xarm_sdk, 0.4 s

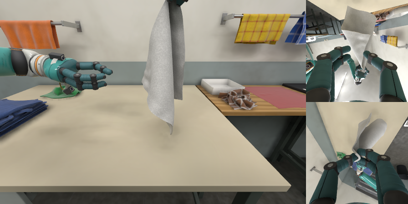R 541 -49 1164, 34 34 -88, -92 -9 -39, 0, tips 0 -6 142, 12 8 144, -12 8 144. L 545 138 989, -5 -99 -15, 97 -9 23, 30, tips 0 24 146, 12 -23 147, -12 -23 147. Base. Head 0 26. Camera 200 0 1074, 90 0 -44, 0 -100 0
right.set_servo_cartesian([541.4, -49.2, 1164.2, -155.9, 16.4, -77.3])
right.set_gripper_position(0)
right.move_thumb(0.0, -6.4, 142.3)
right.move_index(11.5, 8.1, 144.4)
right.move_middle(-11.5, 8.0, 144.1)
left.set_servo_cartesian([544.8, 138.2, 989.4, 121.9, 74.0, 27.7])
left.set_gripper_position(201)
left.move_thumb(0.0, 24.0, 145.6)
left.move_index(11.5, -22.9, 146.6)
left.move_middle(-11.5, -22.9, 146.7)
base.move(0.0, 0.0, 0.0)
head.move(-0.1, 25.9)

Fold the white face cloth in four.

right.set_servo_cartesian([519.8, -47.7, 1166.1, -155.9, 16.4, -67.9])
right.move_thumb(0.0, 14.3, 129.4)
right.move_index(11.5, -8.8, 136.2)
right.move_middle(-11.5, -7.8, 136.5)
left.set_servo_cartesian([523.0, 133.8, 983.7, 124.4, 77.3, 25.7])
left.set_gripper_position(206)
left.move_thumb(0.0, 24.4, 145.6)
left.move_index(11.5, -23.4, 146.5)
left.move_middle(-11.5, -23.4, 146.7)
base.move(0.1, 0.2, 0.0)
